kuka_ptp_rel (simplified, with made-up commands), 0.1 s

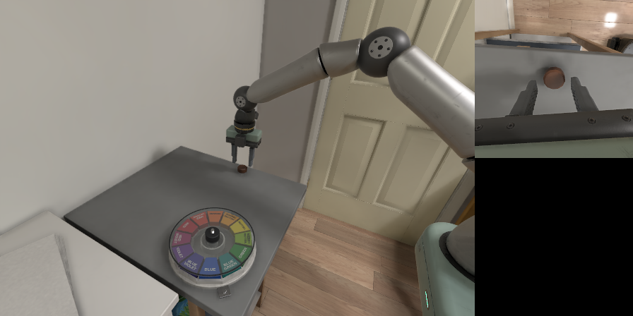R joints 23 53 22 72 -20 59 -97, 672 -121 866, 0 0 -100, -99 -15 -1, 49. Torso joints 495. Base. Camera 353 525 1302, 40 -76 -51, -88 -48 3

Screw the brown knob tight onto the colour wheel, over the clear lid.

PTP_REL {A1 -0.19, A2 0.78, A3 -0.26, A4 0.19, A5 -0.49, A6 -0.96, A7 -0.17}
